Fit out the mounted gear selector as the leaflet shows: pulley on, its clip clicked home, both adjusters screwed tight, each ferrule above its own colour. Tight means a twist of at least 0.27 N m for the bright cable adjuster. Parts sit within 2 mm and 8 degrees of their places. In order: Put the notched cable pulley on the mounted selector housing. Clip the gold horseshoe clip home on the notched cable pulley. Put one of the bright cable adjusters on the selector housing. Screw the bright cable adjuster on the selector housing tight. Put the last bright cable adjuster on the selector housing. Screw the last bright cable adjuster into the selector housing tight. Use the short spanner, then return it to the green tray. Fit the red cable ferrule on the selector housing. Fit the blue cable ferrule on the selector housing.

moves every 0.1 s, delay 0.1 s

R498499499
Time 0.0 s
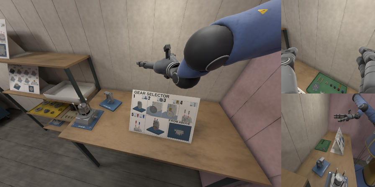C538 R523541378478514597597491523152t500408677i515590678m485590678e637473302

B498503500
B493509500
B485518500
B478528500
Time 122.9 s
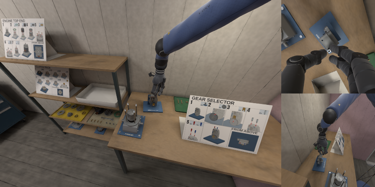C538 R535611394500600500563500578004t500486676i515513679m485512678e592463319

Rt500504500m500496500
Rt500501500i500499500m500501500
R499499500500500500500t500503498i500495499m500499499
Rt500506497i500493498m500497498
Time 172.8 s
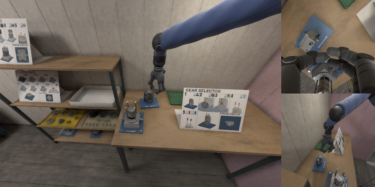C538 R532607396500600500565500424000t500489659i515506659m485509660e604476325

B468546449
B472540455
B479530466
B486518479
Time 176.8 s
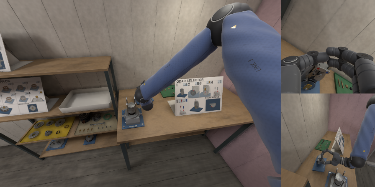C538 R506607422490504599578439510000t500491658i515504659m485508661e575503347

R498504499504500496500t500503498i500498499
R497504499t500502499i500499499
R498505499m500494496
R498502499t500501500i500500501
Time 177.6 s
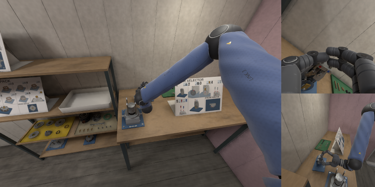C538 R506610422490499599574433507000t500490658i515504659m485508661e580514350

R499500499499500501500
R498500501
R498500502499501502500
R499500502499501502500
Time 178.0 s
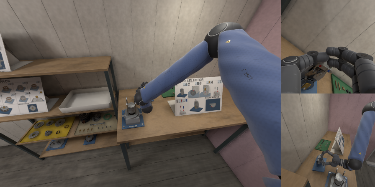C538 R506610422490500599574434507000t500490658i515504659m485508661e577512349

R500501501
R498500499499500501500
hold
hold
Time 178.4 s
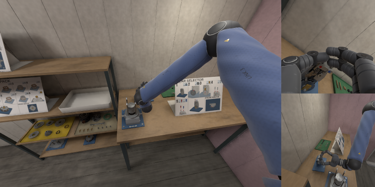C538 R506611423491501600576435507000t500490658i515504659m485508661e577511349

R499499499
hold
hold
R498499499
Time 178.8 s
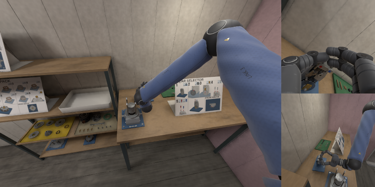C538 R506611423491501600576436508000t500490658i515504659m485508661e576511349

hold
R498500499
hold
hold
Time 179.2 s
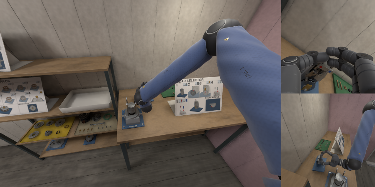C538 R506611424491501600576436508000t500490658i515504659m485508661e576510349

R499500498
hold
hold
R498499499
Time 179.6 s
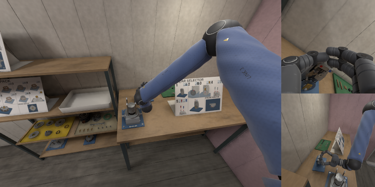C538 R506611424491501600576436508000t500490658i515504659m485508661e576511349

hold
hold
R498500499
hold
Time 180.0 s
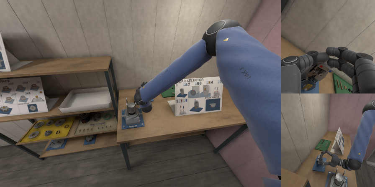C538 R506611424491501600576436508000t500490658i515504659m485508661e576511349

R499501499
Ri500499499m500493495
Rt500502500
Rt500503500
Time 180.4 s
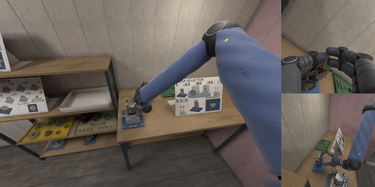C538 R506612424491501600576436508000t500490658i515504659m485508661e576511350

Ri500499499m500492494
Ri500498499
Rt500502500i500499500m500496497
Rt500499500i500500501m500499500
Rt500498500i500502500m500502500
Rt500497500i500503500m500503500
Rt500496500i500505500m500505500
Rt500491502i500511501m500509500
R498499499t500489502i500511501
Rt500489502m500505499
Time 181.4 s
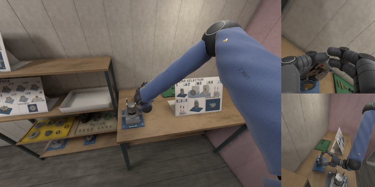C538 R507612424491501600576436508002t500486657i515509659m485513661e575511349

Rt500498500
Rt500503500
R498499496
R499499492
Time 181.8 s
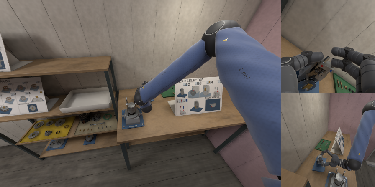C538 R506612424491501600576436508016t500479659i515517660m485518660e575511349

R500498489
R502496488499500501500
R504493487495500502500
R507489486491500504500e489448485
